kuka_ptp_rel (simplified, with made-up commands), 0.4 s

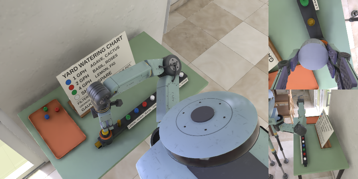R joints 50 106 -55 130 -55 104 -161, 499 100 154, 0 0 -100, -94 33 0, 55. Torso joints 607. Base. Camera 71 308 1160, 40 -35 -85, -66 -75 0

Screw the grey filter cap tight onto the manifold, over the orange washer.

PTP_REL {A1 -2.93, A2 0.13, A3 -0.67, A4 1.96, A5 -0.29, A6 -1.84, A7 0.84}
GRIP(45.8)
